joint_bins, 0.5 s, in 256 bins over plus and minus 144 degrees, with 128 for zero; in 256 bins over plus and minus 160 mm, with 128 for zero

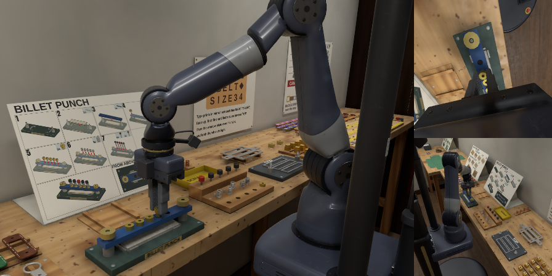R joints -54 26 93 0 61 -36, 299 335 74, 0 0 -100, -100 -1 0, 17. Torso joints 451. Base. Camera -239 779 413, 65 -72 -26, -74 -68 3

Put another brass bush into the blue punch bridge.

128 129 129 128 127 128 0 128 128 128 128
